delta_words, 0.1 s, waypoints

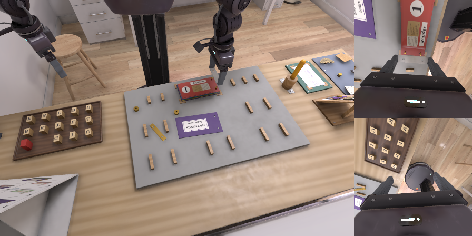R -423 446 509, 0 100 0, -67 0 74, 110. L 141 539 550, 0 100 0, -24 0 97, 81. Base. Camera 629, -2 84 54, 100 2 0

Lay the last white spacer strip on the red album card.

R right 0 tipaway 0 L right 1 down 4 tipaway 0 close 4 B499500500
